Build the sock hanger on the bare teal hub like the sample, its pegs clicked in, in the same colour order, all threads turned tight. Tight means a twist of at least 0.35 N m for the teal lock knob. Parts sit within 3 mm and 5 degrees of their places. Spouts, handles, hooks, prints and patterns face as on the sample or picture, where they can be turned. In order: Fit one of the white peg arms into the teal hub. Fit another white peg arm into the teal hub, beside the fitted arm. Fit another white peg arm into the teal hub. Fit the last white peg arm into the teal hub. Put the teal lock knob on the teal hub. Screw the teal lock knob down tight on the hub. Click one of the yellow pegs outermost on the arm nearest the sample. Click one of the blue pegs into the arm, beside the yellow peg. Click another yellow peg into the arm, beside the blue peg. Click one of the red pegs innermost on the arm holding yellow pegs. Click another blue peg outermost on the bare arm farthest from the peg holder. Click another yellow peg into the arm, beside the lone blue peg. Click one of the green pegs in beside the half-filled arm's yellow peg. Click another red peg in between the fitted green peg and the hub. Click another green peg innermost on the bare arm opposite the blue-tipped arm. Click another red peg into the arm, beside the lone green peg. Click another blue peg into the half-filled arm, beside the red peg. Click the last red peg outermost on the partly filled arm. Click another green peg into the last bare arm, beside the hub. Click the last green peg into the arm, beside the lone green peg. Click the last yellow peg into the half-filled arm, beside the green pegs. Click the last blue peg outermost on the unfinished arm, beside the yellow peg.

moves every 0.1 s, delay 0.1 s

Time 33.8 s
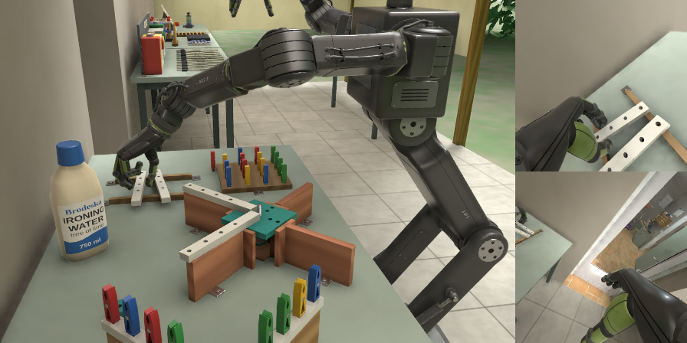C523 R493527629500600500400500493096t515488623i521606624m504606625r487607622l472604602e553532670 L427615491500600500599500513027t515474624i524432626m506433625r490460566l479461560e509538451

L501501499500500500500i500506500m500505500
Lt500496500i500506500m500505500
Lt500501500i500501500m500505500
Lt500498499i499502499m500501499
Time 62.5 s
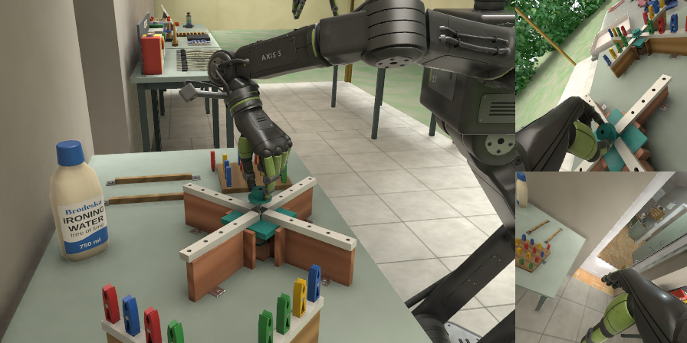C523 R541527605500600500400500502096t515488623i521606624m504606625r487607622l472604602e604532640 L496592432501600500438500579014t515473624i516433625m506455563r490457556l478458551e544523419

L500505498
L500503499
L501503499
L501503499
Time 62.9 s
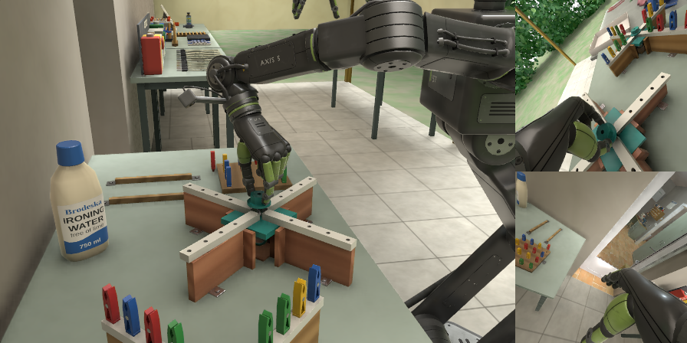C523 R541527605500600500400500502096t515488623i521606624m504606625r487607622l472604602e604532640 L496594431501600500438500579014t515473624i516433625m506455563r490457556l478458551e544524419

L501503499
L501503500
hold
hold
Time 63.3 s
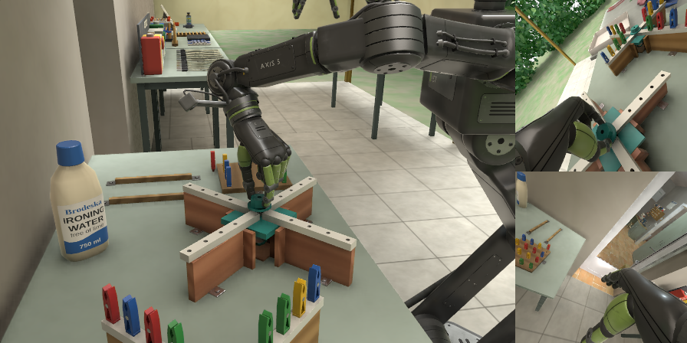C523 R541527605500600500400500502096t515488623i521606624m504606625r487607622l472604602e604532640 L496595431500600500438500578014t515473624i516433626m506455563r490457556l478458551e544525419

L501499499500515501500t502485495i502516495
L501499499500531501500t502484495i502517495
L501499499500543500500e512486484
L500498499500551500500
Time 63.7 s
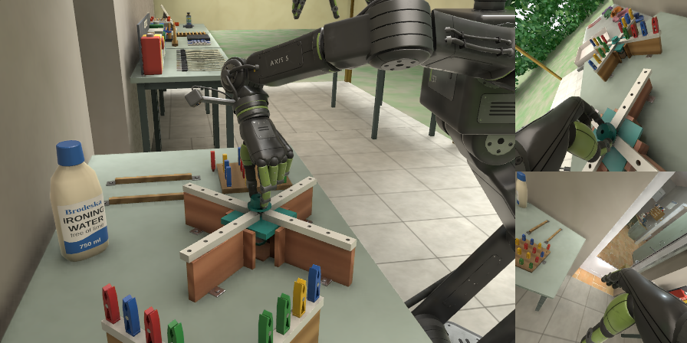C523 R541527605500600500400500502096t515488623i521606624m504606625r487607622l472604602e604532640 L496595431500600500474500597014t516473624i515433625m506455563r490457556l478458551e547521414

L500498500500554500500
L501499500500555500500e526500465
L501499500500554501500
L500498500500554501500e535510461
